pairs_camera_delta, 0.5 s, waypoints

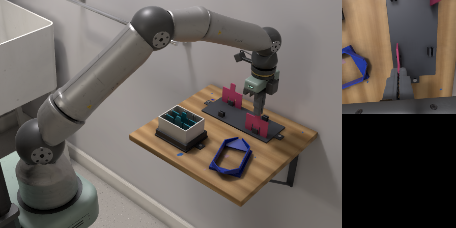R 256 -11 1425, 0 82 57, 67 -42 61, 2. Base. Camera 899, 0 -82 -57

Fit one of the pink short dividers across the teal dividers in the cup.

position x=-20 y=-35 z=-28 rotation rx=+0.2 ry=+9.0 rz=+6.7 grip=-2 | base forward=+0 left=+0 turn_left=+0.0
